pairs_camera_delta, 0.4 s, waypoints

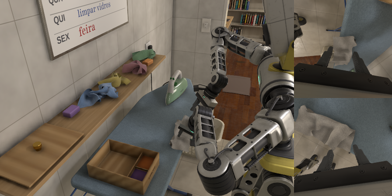R 249 77 1234, -43 76 49, -32 -64 70, 56. L 175 176 1069, -15 55 82, -87 -46 15, 56. Base. Camera 1653, -2 -87 -50

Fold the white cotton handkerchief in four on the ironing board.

R: position x=+10 y=+17 z=-5 rotation rx=+7.4 ry=-23.5 rz=-4.9 | L: position x=+10 y=+10 z=+5 rotation rx=+2.5 ry=-3.0 rz=+5.2
